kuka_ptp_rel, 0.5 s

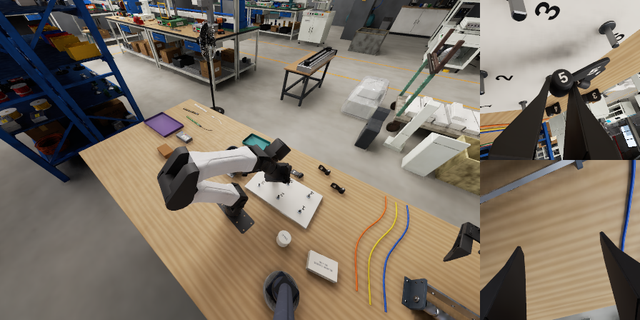R joints 1 26 73 82 90 1, 399 -294 967, -2 0 -100, 0 100 0, 75. L joints 9 -41 152 32 82 -49, 281 272 908, 56 -24 -79, 75 54 37, 20. Camera -109 60 1494, 44 50 -75, 76 -65 0

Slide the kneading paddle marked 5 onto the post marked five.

L: PTP_REL {A1 15.53, A2 26.08, A3 -19.66, A4 18.26, A5 17.58, A6 7.38}
L: GRIP(19.1)
